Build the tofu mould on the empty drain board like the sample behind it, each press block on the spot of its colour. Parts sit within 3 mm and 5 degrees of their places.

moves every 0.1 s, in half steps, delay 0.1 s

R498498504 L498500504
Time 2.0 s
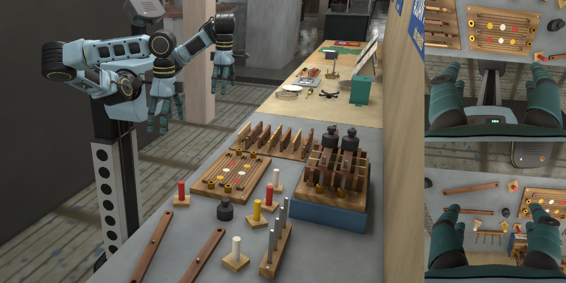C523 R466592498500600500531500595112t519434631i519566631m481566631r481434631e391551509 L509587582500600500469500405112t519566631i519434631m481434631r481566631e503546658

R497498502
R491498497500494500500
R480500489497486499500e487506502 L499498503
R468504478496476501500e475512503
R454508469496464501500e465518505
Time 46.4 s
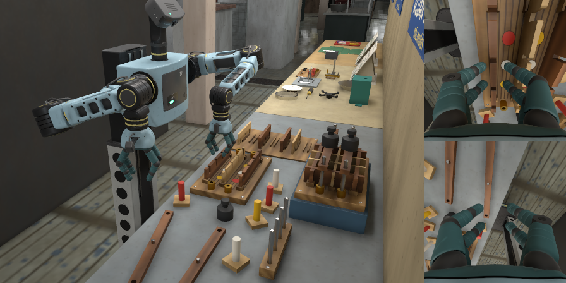C523 R450619472500600500400500505038t519473631i519527631m481527631r481473631e384590501 L508649578500600499592500460028t519522631i519478631m481478631r481522631e540573644

L593456582
L602470592
L607484594
L610492597
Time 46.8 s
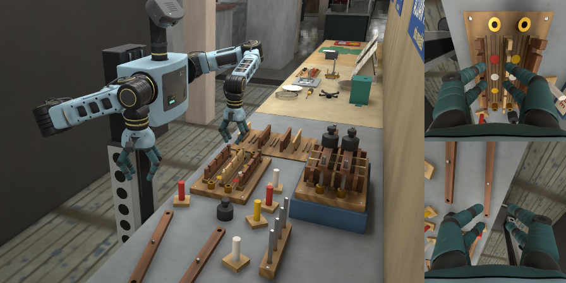C523 R450619472500600500400500505038t519473631i519527631m481527631r481473631e384590501 L522642591500600499592500460028t519522631i519478631m481478631r481522631e542570661

L610498597
L611500599e478510603
L611500599
L611500599
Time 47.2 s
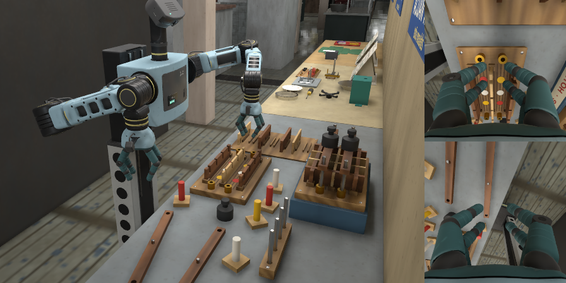C523 R450619472500600500400500505038t519473631i519527631m481527631r481473631e384590501 L540641605499600499592500460028t519522631i519478631m481478631r481522631e540572679

L611502599
L611502599
L612502600
L612502600502498499500
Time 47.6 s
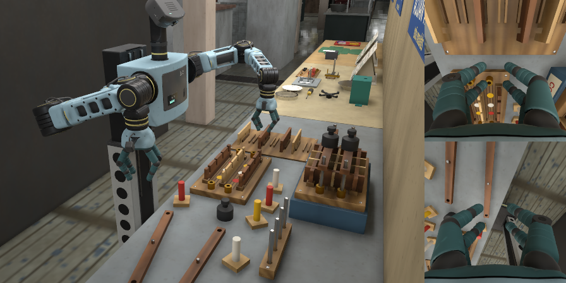C523 R450619472500600500400500505038t519473631i519527631m481527631r481473631e384590501 L557641620499600499592500460028t519522631i519478631m481478631r481522631e536575692

L611504599
L607512594e489508520
L597524585
L580536572
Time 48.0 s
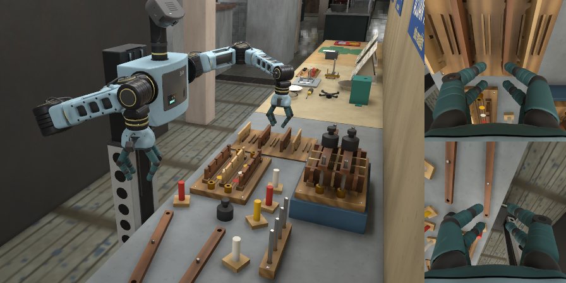C523 R450618472500600500400500505038t519473631i519527631m481527631r481473631e384590501 L574642635499600499592501461028t519522631i519478631m481478631r481522631e533577698

L557548552
L534552534
L516546517
L506534508501500497500
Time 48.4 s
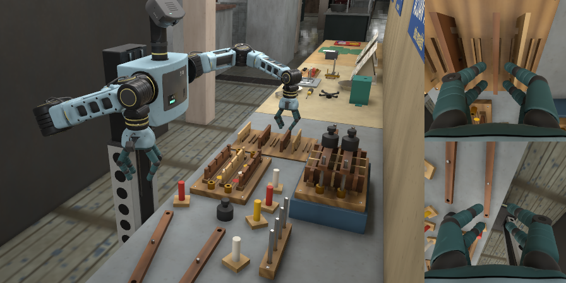C523 R450618472500600500400500505038t519473631i519527631m481527631r481473631e384590501 L583649643499600499592501461028t519522631i519478631m481478631r481522631e533580698

hold
hold
hold
hold
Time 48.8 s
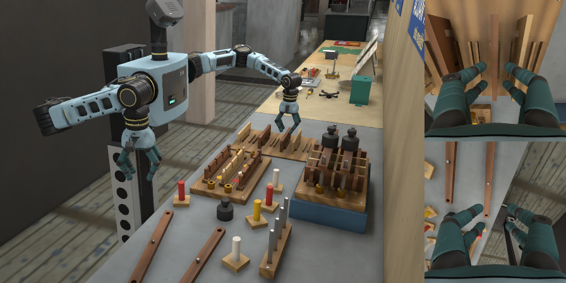C523 R450618472500600500400500505038t519473631i519527631m481527631r481473631e384590501 L584653643500600500592500461028t519522631i519478631m481478631r481522631e533581698

L499510503
L500518504
L500532504
L500542504
L499540503502500499500
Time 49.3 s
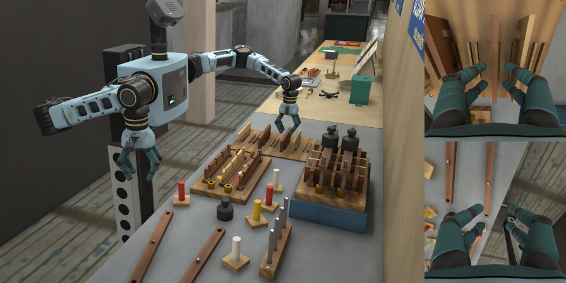C523 R450618472500600500400500505038t519473631i519527631m481527631r481473631e384590501 L584655643500600500592500461028t519522631i519478631m481478631r481522631e533582698

L499530503
hold
L498508501
hold
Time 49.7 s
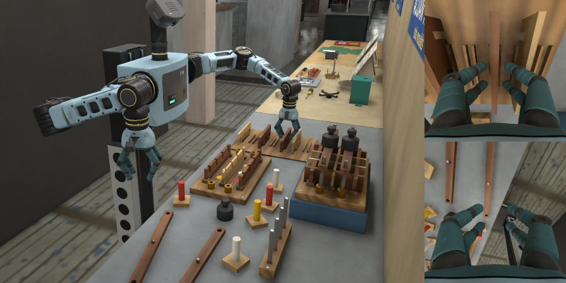C523 R450618472500600500400500505038t519473631i519527631m481527631r481473631e384590501 L584660644500600501592500461028t519522631i519478631m481478631r481522631e534583697

hold
hold
hold
Lt500496500i500506500m500505500r500494500
hold
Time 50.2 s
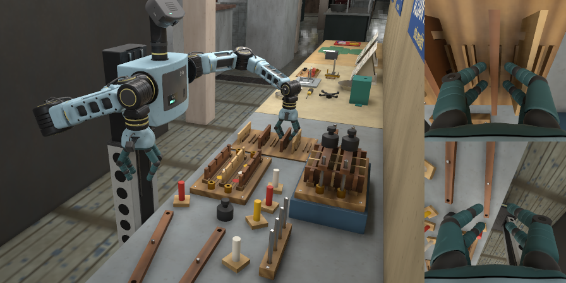C523 R450618472500600500400500505038t519473631i519527631m481527631r481473631e384590501 L584661644500600501592500461028t519522631i519478631m481478631r481522631e534584697

Lt500496500r500494500
Lt500496500i500506500m500505500r500494500
Lt500496500i500506500m500505500r500494500
Lt500496500i500506500r500494500
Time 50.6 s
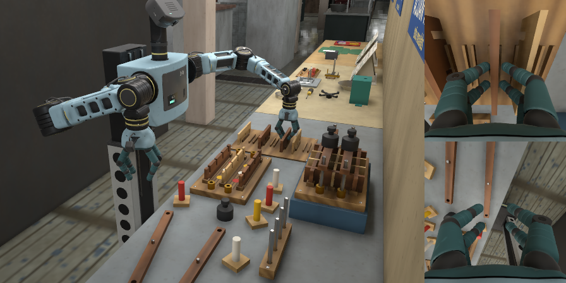C523 R450618472500600500400500505038t519473631i519527631m481527631r481473631e384590501 L584661644500600500592500461016t519517631i519485631m481484631r481514631e534584697

Lt500496500i500506500m500505500r500494500
Lt500496500i500500499m500505500r500499499
Lt500496500i500500499m500499500r500500499
Lt500496498i500510496m500507497r500490496
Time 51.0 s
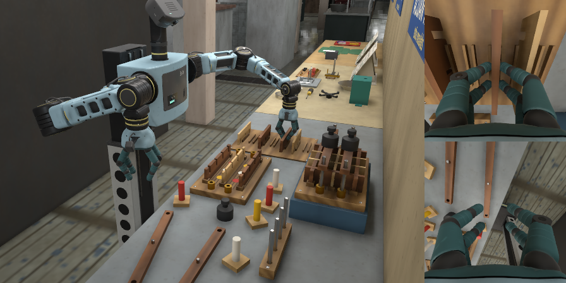C523 R450618472500600500400500505038t519473631i519527631m481527631r481473631e384590501 L584661644500600500592500461010t519513631i519487632m481487632r481513632e534583697

Lt500488494i500525488m500522489r500475488
Lt500480489i500536478m500534479r500465478
L498490501t500478487i500537475m500536476r500464475
L499478503
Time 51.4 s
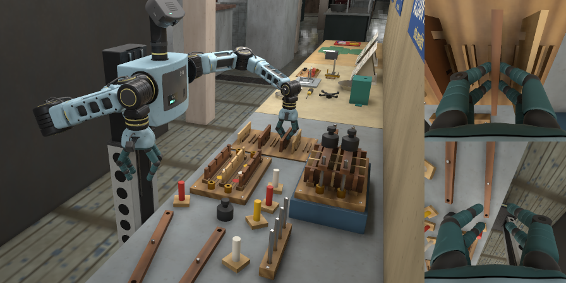C523 R450618472500600500400500505038t519473631i519527631m481527631r481473631e384590501 L584661644500600501592500461006t519511630i519489631m481488631r481510631e534584697

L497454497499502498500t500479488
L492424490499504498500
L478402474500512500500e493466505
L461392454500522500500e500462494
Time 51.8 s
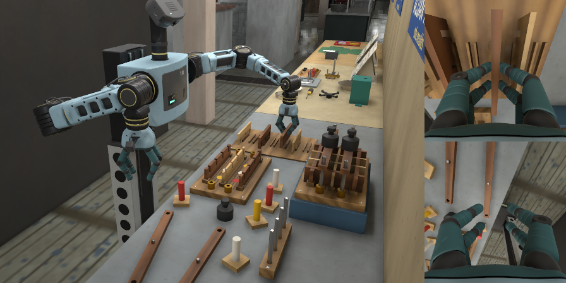C523 R450618472500600500400500505038t519473631i519527631m481527631r481473631e384590501 L584655643501600500592500460005t519511630i519489631m481489631r481510631e533582698

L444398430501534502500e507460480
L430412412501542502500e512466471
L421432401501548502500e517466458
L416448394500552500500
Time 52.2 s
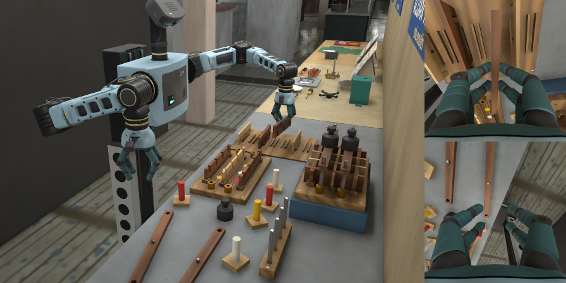C523 R450618472500600500400500505038t519473631i519527631m481527631r481473631e384590501 L575638632501600500583500444000t519508628i519493630m481492629r481507630e534576696

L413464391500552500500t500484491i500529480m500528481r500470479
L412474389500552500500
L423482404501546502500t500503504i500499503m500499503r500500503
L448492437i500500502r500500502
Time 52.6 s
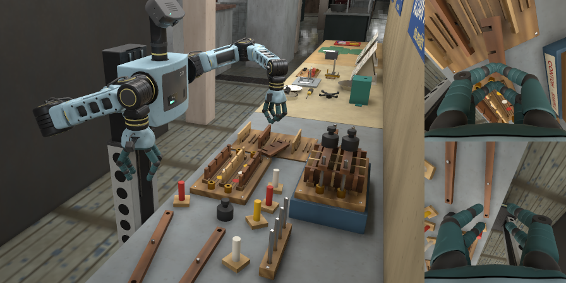C523 R450619472500600500400500505038t519473631i519527631m481527631r481473631e384590501 L564632616501600501567500426000t519506627i519496629m481494629r481504629e537572688

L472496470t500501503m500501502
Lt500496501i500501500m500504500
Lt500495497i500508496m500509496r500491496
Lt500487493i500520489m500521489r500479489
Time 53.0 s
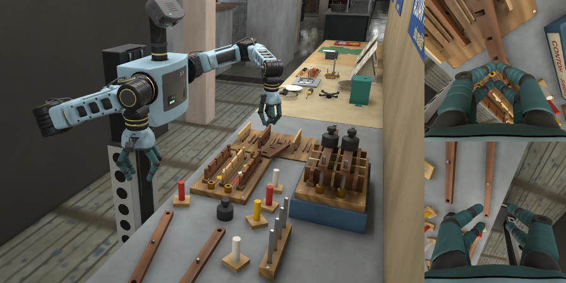C523 R450619472500600500400500505038t519473631i519527631m481527631r481473631e384590501 L557631608500600501557501418000t519508632i519494631m481492632r481506632e539571682

Lt500494497i500511495m500511495r500489495
Lt500497500i500506498m500506498r500494498
Lt500498499i500505498r500495497
Li500505498m500505497r500495497
hold
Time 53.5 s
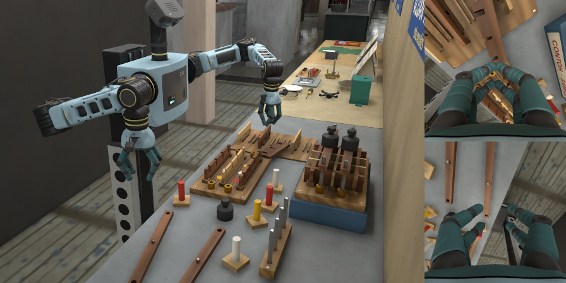C523 R450619472500600500400500505038t519473631i519527631m481527631r481473631e384590501 L557631608500600501557501418000t519507631i519495631m481493632r481505632e539571682

Lt500498499
L499500503t500499499i500504498m500504498r500496498
L498506501500496500500t500509502i500492501m500493501r500507501
L498514501500492500500t500523502i500473502m500475502r500526502
L498528496498484501500t500532500i500463500m500466500r500534500
L498542494498476501500t500527499i500469499m500470499r500531499
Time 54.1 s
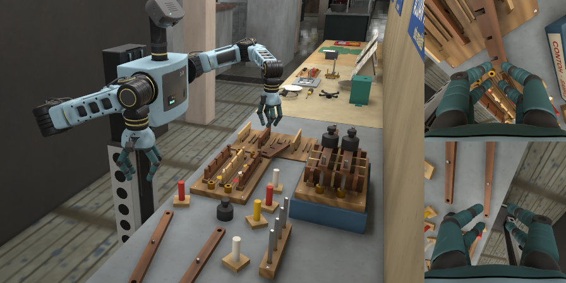C523 R450619472500600500400500505038t519473631i519527631m481527631r481473631e384590501 L557633608500600501559501419025t519522633i519481633m481480633r481519633e539571682

L499558492496468500500
L498570490496464500500
L498580490496466500500m500497499
L497584493496470502500t500500499r500501500
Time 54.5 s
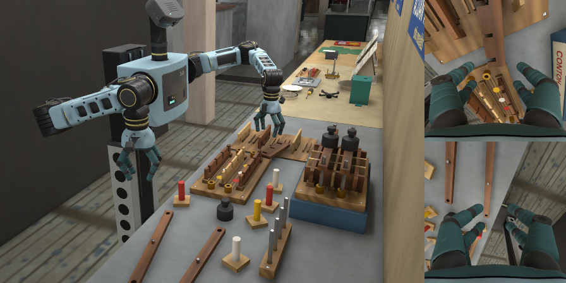C523 R450619472500600500400500505038t519473631i519527631m481527631r481473631e384590501 L557642606500600499571500430070t519543631i519457632m481457631r481543631e540574681

L497580497498480501500t500499500i500501500m500501500
L497568499
L498550501r500499500
L499534503
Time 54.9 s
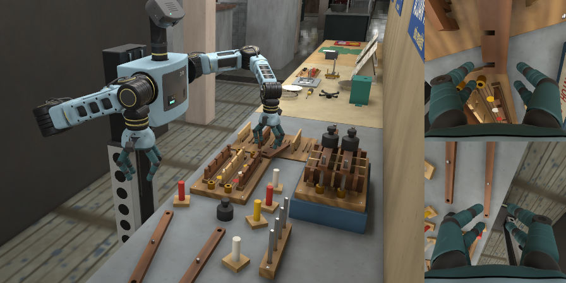C523 R450619472500600500400500505038t519473631i519527631m481527631r481473631e384590501 L557653605499600499578500438069t519543631i519457631m481457631r481543631e541579679

hold
L499508503
hold
hold
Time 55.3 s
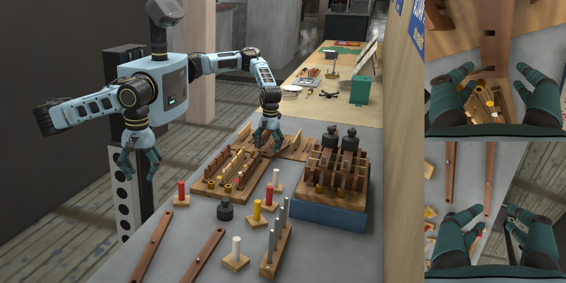C523 R450619472500600500400500505038t519473631i519527631m481527631r481473631e384590501 L557657605499600498579499438069t519543631i519458632m481458631r481543631e542581678

L499500503
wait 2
L499510503
L498520501
L498532501
L496536502e502508495
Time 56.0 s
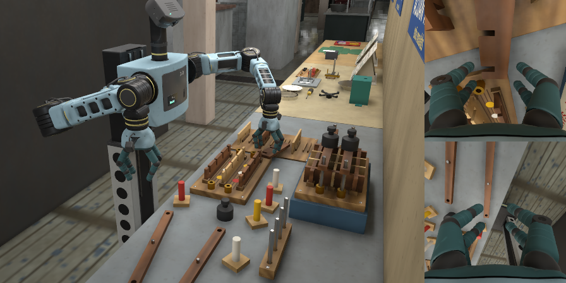C523 R450619472500600500400500505038t519473631i519527631m481527631r481473631e384590501 L557659605500600498579499438069t519543631i519458632m481458631r481543631e542581678

L497532503
L499524503
L499518503
L499516503
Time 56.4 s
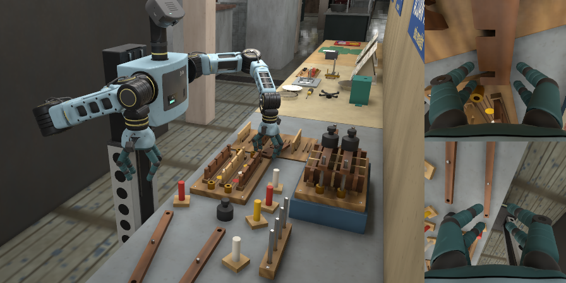C523 R450619472500600500400500505038t519473631i519527631m481527631r481473631e384590501 L557664605500600498579499438069t519543631i519458632m481458631r481543631e542583677

hold
hold
hold
Lt500494500i500505500m500506500r500494500
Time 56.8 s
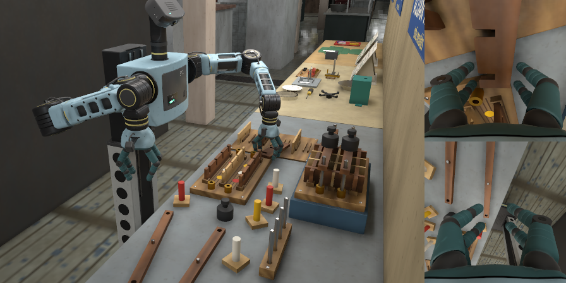C523 R450619472500600500400500505038t519473631i519527631m481527631r481473631e384590501 L557665605499600498579500438069t519542631i519458632m481458631r481543631e542584676

Lt500488500i500511500m500512500r500488500
Li500511500
Lt500497499i500505499m500509500r500494499
Lt500490497i500518496m500522496r500483496
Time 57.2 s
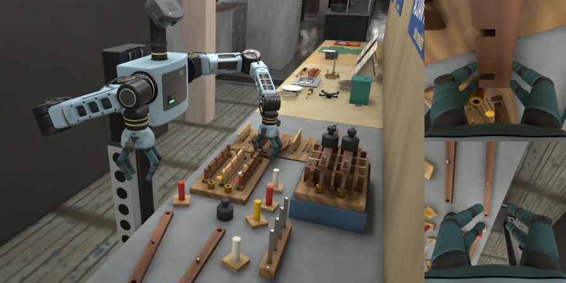C523 R450619472500600500400500505038t519473631i519527631m481527631r481473631e384590501 L557665605499600498579500438053t519533631i519464632m481462631r481533631e542584676

Lt500480495i500533490m500535491r500470491
L501502502t500475492i500540485m500540486r500463486
L501490502t500477494i500538487m500537489r500466488
L501476502t500480495i500534489m500534490r500469489
L501450502t500481495i500532490m500532491r500471490
